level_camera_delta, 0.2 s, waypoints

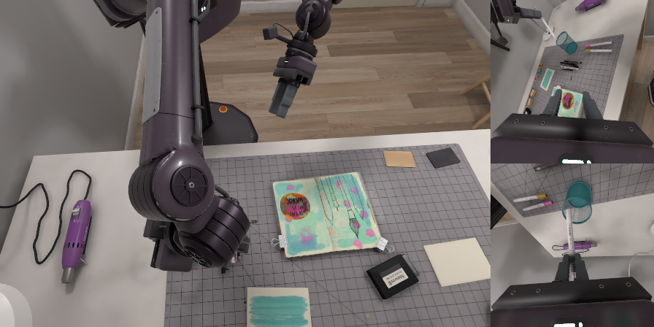R -153 479 116, -58 79 19, -11 16 -98, 10. L 83 495 406, -34 65 -68, -27 63 73, 40. Camera 718, 1 88 47, 100 -1 0

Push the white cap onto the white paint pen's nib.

R497508491495501514490 L500500501500500501500
